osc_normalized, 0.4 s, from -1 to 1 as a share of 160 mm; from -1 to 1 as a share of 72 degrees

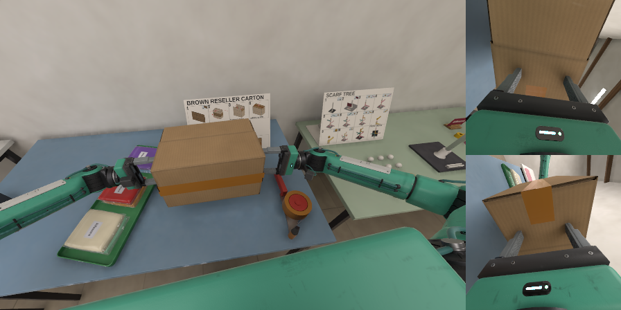R 497 -195 211, 17 99 -1, 12 -1 99, 90. L 529 166 213, -1 -100 -1, 12 -1 99, 90. Base. Head -11 49. Camera 131 -16 698, 65 -13 -75, -20 -98 0

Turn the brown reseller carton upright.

[-0.025, 0.020, -0.024, -0.069, -0.425, 0.076, -0.63, 0.062, 0.008, -0.019, -0.025, -0.419, -0.131, -0.64, 0.000, 0.000, 0.000, 0.000, 0.000]
